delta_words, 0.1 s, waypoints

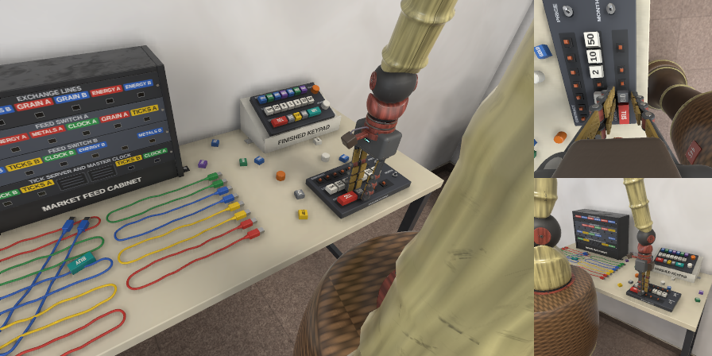R 251 519 579, 0 100 0, 50 0 -86, 31. Base. Camera 570, 2 65 76, 100 -3 0

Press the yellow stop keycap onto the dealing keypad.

R up 1 tipaway 0 B500499500
